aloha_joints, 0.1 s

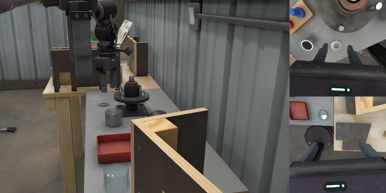R joints -5 135 21 117 -76 45 126, 389 -322 300, 0 0 -100, 14 -99 0, 110. L joints 109 58 -119 106 -75 6 102, 457 294 78, 0 0 -100, -56 -83 0, 53. Torso joints 702. Base. Camera 414 -759 382, 16 94 -31, 99 -17 1
[1.906, 1.011, -2.069, 1.856, -1.314, 0.105, 1.787, 0.48, -0.085, 2.360, 0.367, 2.050, -1.324, 0.786, 2.201, 1.00, 0.702, 0.000, 0.000, 0.000]

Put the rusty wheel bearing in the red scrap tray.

[2.009, 0.881, -2.112, 1.786, -1.318, 0.223, 1.848, 0.48, -0.085, 2.360, 0.367, 2.050, -1.325, 0.786, 2.201, 1.00, 0.702, 0.000, 0.000, 0.000]
